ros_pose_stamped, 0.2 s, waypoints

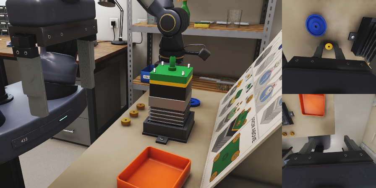R 453 -191 177, 0 0 -100, 10 -99 0, 96. L 463 202 15, 0 0 -100, 10 -100 0, 34. Camera 691 -430 301, -42 83 -37, 89 46 0
right_pose: {position: {x: 0.4526, y: -0.1911, z: 0.1767}, orientation: {x: 0.999, y: 0.051, z: 0.000, w: 0.000}}
right_gripper: {position: 0.0960}
left_pose: {position: {x: 0.4630, y: 0.2017, z: 0.0153}, orientation: {x: -0.999, y: -0.049, z: -0.002, w: 0.001}}
left_gripper: {position: 0.0344}

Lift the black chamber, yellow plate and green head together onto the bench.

right_pose: {position: {x: 0.4620, y: -0.1467, z: 0.1847}, orientation: {x: 0.999, y: 0.052, z: 0.000, w: 0.000}}
left_pose: {position: {x: 0.4634, y: 0.2024, z: 0.0310}, orientation: {x: -0.999, y: -0.050, z: -0.002, w: 0.001}}
